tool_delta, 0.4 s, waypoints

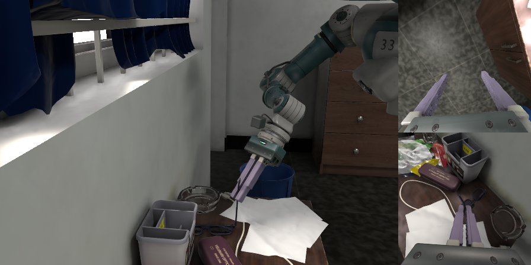R 87 381 782, -53 76 -37, -63 -6 78, 5. L 473 334 485, -3 100 -1, -86 -2 51, 80. Camera 465, 0 29 96, 100 0 0

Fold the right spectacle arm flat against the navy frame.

R511512511514479510501 L500500500
